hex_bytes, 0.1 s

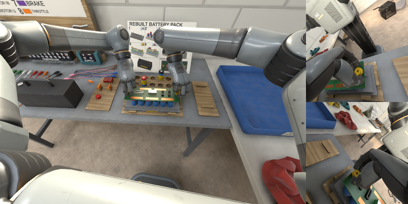R 122 387 372, -2 100 -1, 32 -1 -95, 25, tips 17 27 123, 25 68 124, 6 68 124, -13 42 57. L -124 388 385, -1 100 -1, -32 1 95, 30, tips 16 -24 124, 26 -70 124, 6 -70 125, -13 -40 67. Base. Head 9 52. Camera 496, 0 78 62, 100 0 0

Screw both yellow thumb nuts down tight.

8008008007F17FD56FBE18008008008008008008008008008008008007FF7FC8047FB7E2574B19800800800800800800800800800800800800800800800800800
